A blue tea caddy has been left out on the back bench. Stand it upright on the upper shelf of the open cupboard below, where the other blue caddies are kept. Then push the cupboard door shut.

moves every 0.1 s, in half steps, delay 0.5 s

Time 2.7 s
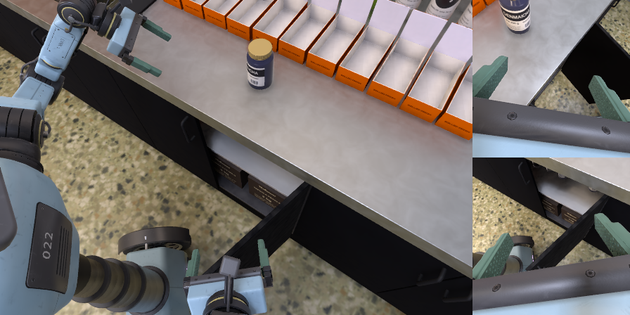C563 R484648277495566575599494513110e463661185 L441651402574567493488504401110e348666397

hold
L504506502500500498500
L511516507499498492500
L528532516500496486500
L546546522500494480500
L565554528499490478500
L580554534499486478500
L592550536498484484500
L598544536499482492500
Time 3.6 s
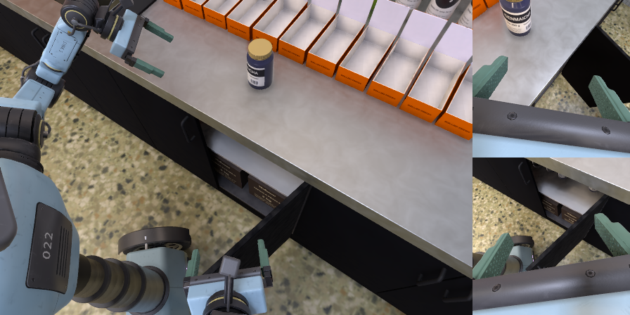C563 R484648277495566575599494513110e463661185 L445655404577563494489504401110e348670395

L600536541498482500500
L599528543495482507500
L593518544494482513500
L581508544494484519500
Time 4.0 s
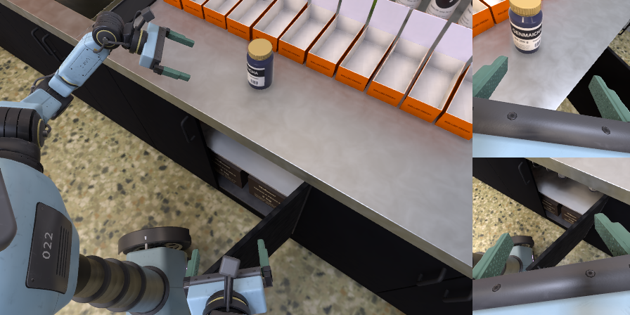C563 R484648277495566575599494513110e463661185 L461666411586551501499504400110e353677392

L560500538494486519500e579454530
L536494531496490516500
L518494518497494510500
hold
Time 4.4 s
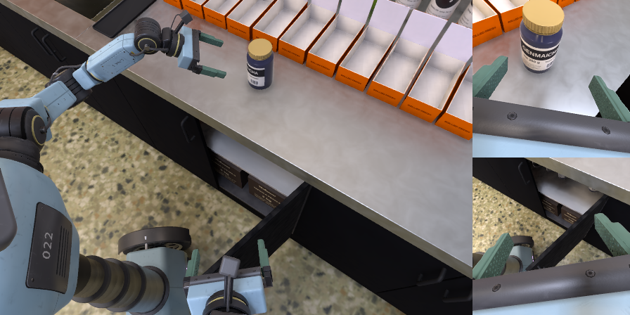C563 R484648277495566575599494512110e463661185 L482673419583555511512502401110e369671400

hold
L500500500
L506504501
L514510498
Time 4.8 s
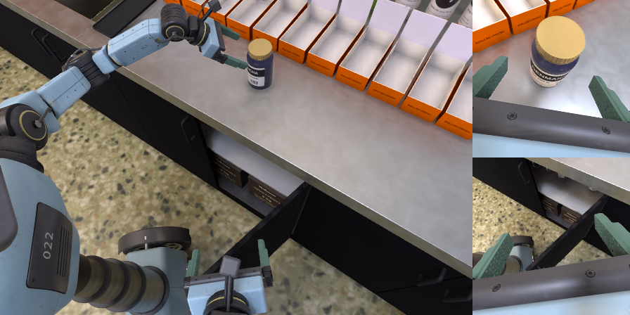C563 R484648277495566575599494513110e463661185 L492673426575565514519500402110e382663404

L527520497
L536530499
L546540502
L550542502
L548542504
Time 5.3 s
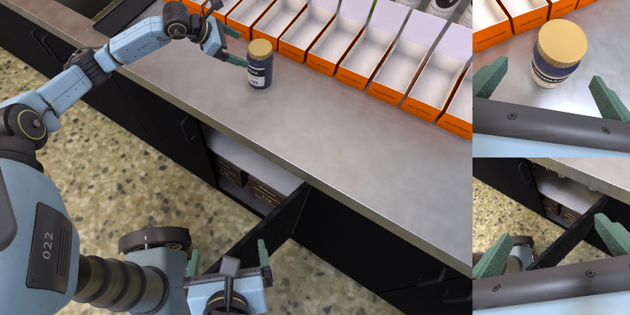C563 R484648277495566575599494513110e463661185 L493673426575565515519500402110e383663404

L544536503502500498500
L532528504
L522518503500500500460
L512510503500500500460
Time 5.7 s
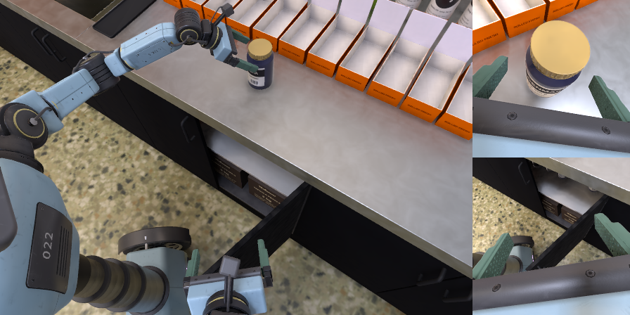C563 R484648277495566575599494513110e463661185 L501681426574565514519500402110e392667401

L506512501500500502460
L504514500500500502460
L504514500500500502490
L502514500500500502490
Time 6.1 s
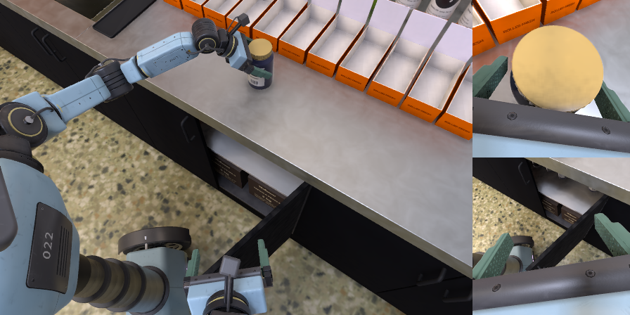C563 R484648277495566575599494513110e463661185 L510687427575565515519500402110e399669398

L502514500500500502490
hold
hold
hold
